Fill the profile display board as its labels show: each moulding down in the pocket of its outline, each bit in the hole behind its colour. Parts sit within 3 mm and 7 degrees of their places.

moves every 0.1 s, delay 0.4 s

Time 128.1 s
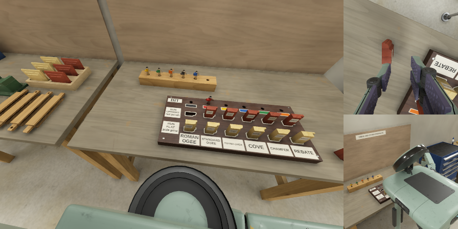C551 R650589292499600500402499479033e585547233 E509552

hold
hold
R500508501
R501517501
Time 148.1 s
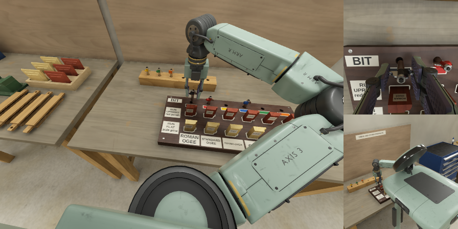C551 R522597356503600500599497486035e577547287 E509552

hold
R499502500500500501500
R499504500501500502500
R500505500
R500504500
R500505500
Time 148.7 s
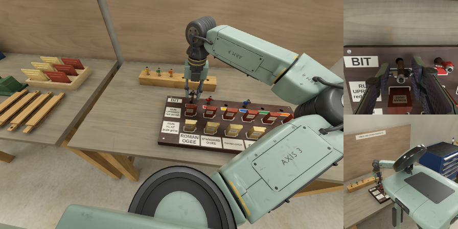C551 R522598356503600500599497486035e577547287 E509552

R500505500
R500505500
R500505500
R500505500
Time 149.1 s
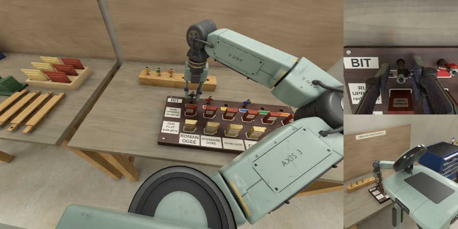C551 R522600356501600501599499486035e578549286 E509552

R500505500
R500505500
R500504500
R500502500
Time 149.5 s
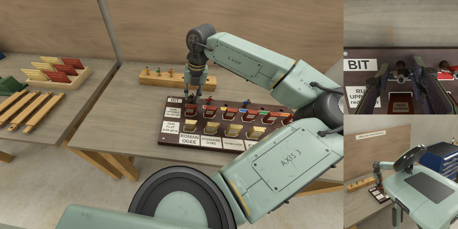C551 R522603356501600501599499486035e578550286 E509552

hold
hold
R500500500
hold
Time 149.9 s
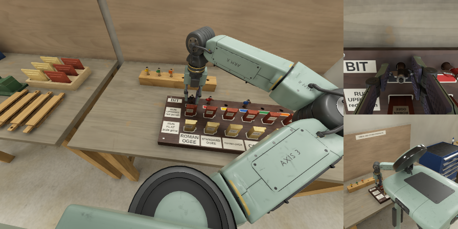C551 R522604357501600501599499486035e578551286 E509552

hold
hold
R500500500500500500510
R500500500500500500509
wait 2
R500496500500500500508
R500486500
R500475500
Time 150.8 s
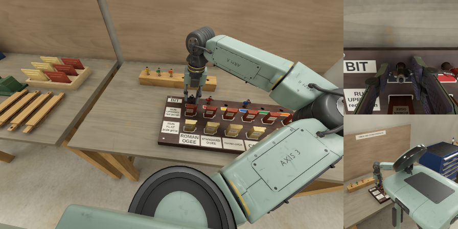C551 R522604357501600501599499486039e578551286 E509552

R500466500
R498466503
R493476511
R487488523
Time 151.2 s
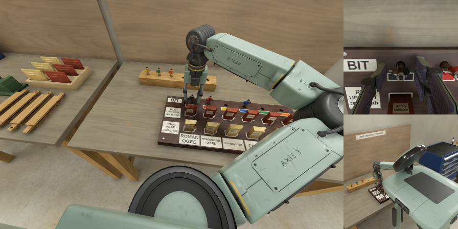C551 R522602356501600501599499486048e578550286 E509552

R480496537
R474499546
R472500551500501501500
R472500552
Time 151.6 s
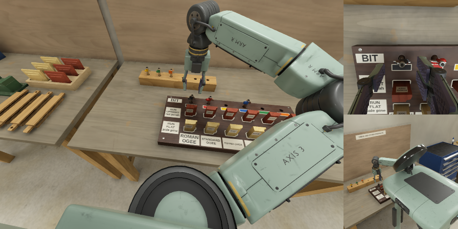C551 R521588359501600501599499486053e575543288 E509552

R471501552
R473501547
R479500537
R487500524501501500500
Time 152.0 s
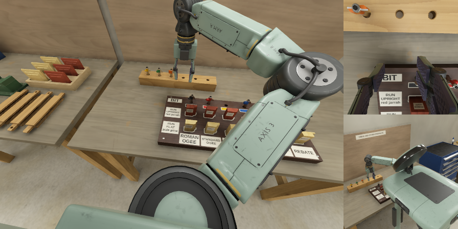C551 R511587377500600500599500486053e562543305 E509552

R494500511
hold
hold
R501509501501500500500
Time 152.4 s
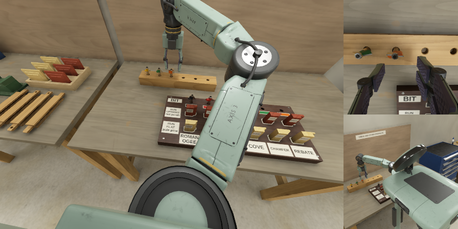C551 R500587397500600499599500486053e544544320 E509552

R502517501501499500500
R501521501
R500521501
R500517500
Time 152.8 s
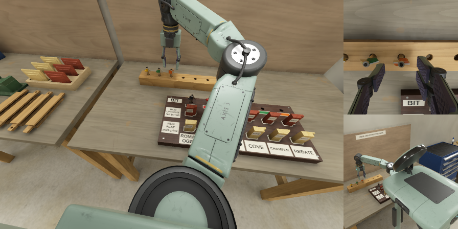C551 R498587400500600500599500485053e541545322 E509552

R501512500501500500460
R501506500500500500460
R500502500500500500460
R499501500500500500460
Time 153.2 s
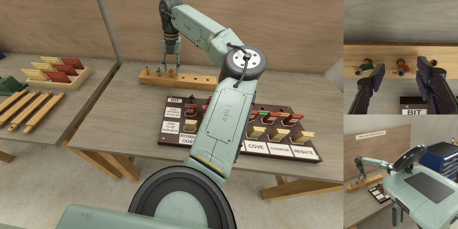C551 R499596400500600500599500486053e543548323 E509552

R500500500500500500461
R500500500
hold
hold
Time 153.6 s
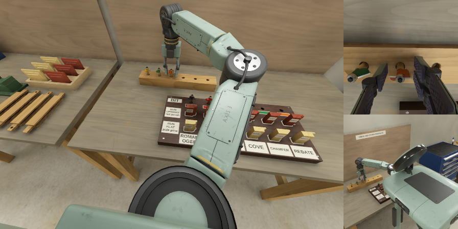C551 R499599400500600501599500486039e544550322 E509552

hold
R500485500
R501471499
R507465496
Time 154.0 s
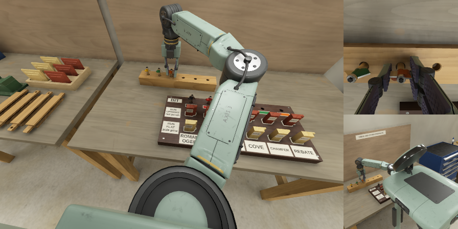C551 R499599400500600501599500486030e544550322 E509552

R518467492
R536478484
R550491477
R558498474
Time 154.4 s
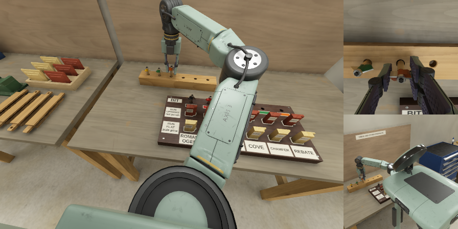C551 R499593400500600501599500486030e543547322 E509552

R560500473
R561501472499500499500e536505465
R561500472
R562500472
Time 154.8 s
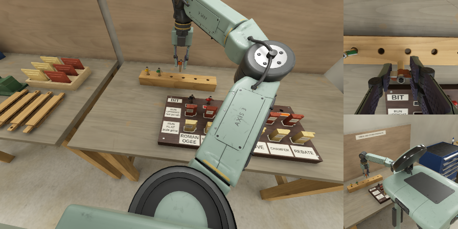C551 R513583393500600501599500486030e553542314 E509552

R561499472
R561500472
R560500473
R562500473499500499500
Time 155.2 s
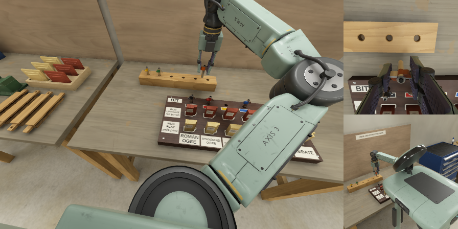C551 R540583381500600501599500486030e569544298 E509552

R561500473
R561500472500500499500
R560501473
R561503473500500499500
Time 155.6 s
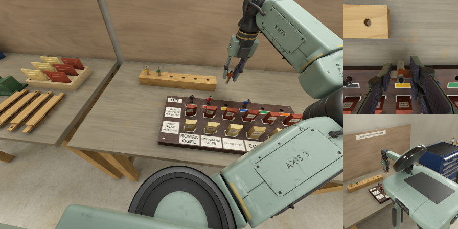C551 R567583369500600501599500486030e579545281 E509552

R559507473
R558513474
R551519477
R536524484
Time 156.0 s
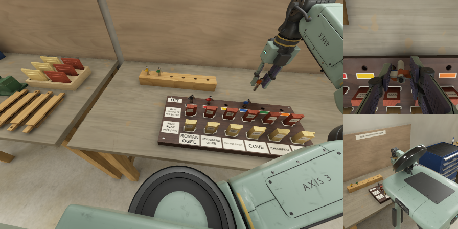C551 R594583356501600501599500486030e583547269 E509552

R520526491
R507519498
R501512500500500499500
hold
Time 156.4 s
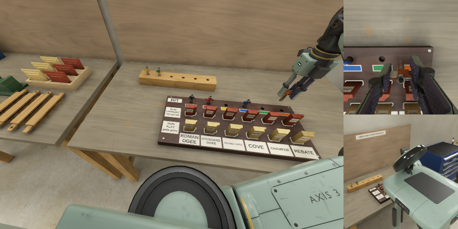C551 R618589345501600501599499486030e586551263 E509552

hold
hold
R500500500
hold
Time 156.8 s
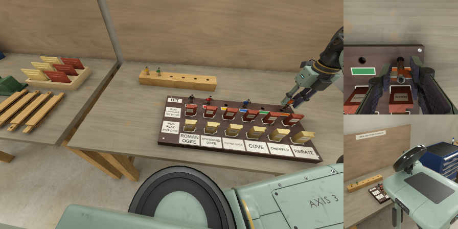C551 R623598342502600501599499486030e588555261 E509552

R500502501500499500500
R501504501
R501505501
R500505500
R499505500
R500505500
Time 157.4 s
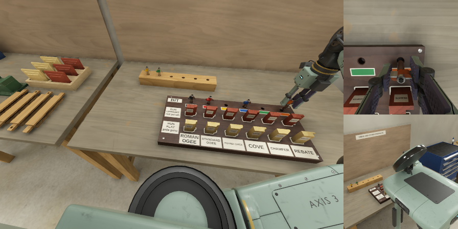C551 R623598343502600501599498487030e588555261 E509552

R500505500
R500505500
R500505500
R500505500
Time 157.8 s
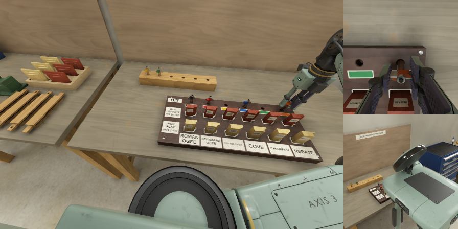C551 R624600343502600501599498487030e588557260 E509552

R500505499
R500505499
hold
hold
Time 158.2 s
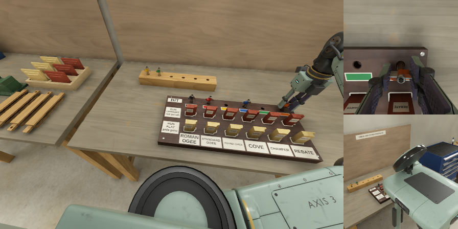C551 R624603343502600501599498487030e588558260 E509552

R500501500500500500510
R500501500500500500509
hold
hold
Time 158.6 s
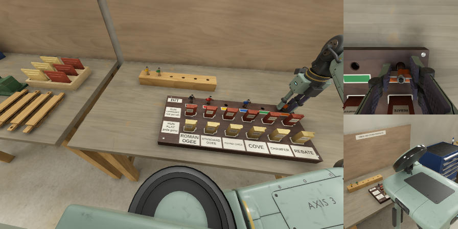C551 R624604343502600501599498487030e589559260 E509552

R500498501500500500514
R500487501
R499474500
R499465499
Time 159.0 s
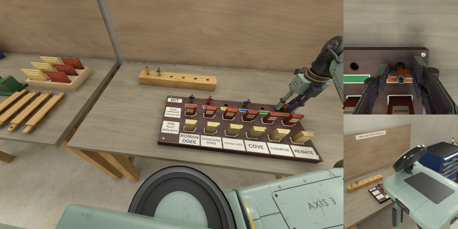C551 R624605343502600501599498487039e589559259 E509552

R497463501
R487474506
R473487511
R459496517
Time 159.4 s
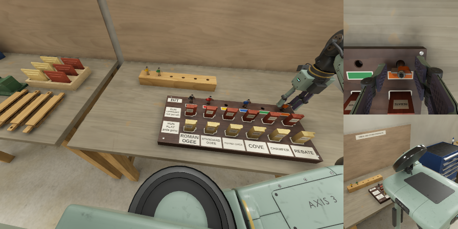C551 R623599343502600501599498487050e588556260 E509552

R448499522
R442500524
R440501524499500501500
R441501524e495501521
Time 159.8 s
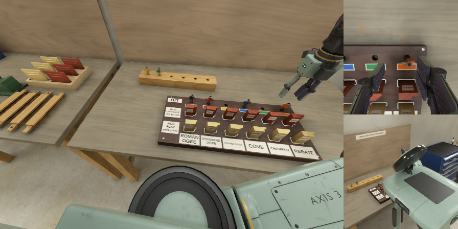C551 R617588345502600501599498487053e586550263 E509552

R442500524
R442500524
R442500524
R441500524
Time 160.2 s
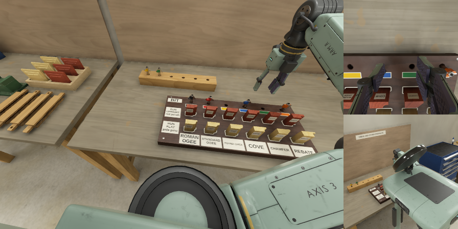C551 R593587355502600501599498487053e584548268 E509552

R441500524500501501500
R441500524
R440500524
R442500524
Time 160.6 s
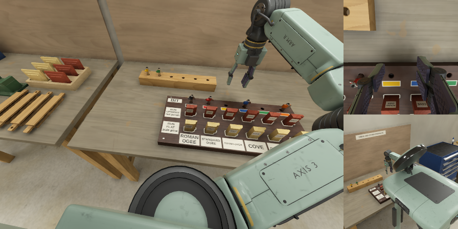C551 R568588366502600500599498487053e580547279 E509552

R442500524501500501500
R441500524
R441500524500500501500
R443500523
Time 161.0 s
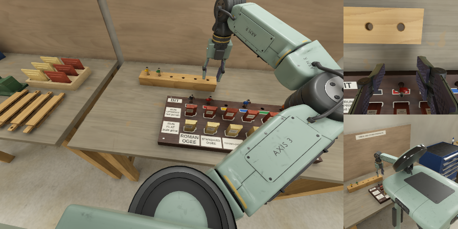C551 R542588377502600500599498486053e572545294 E509552

R443500523
R442500524
R444500523
R456500518501500501500
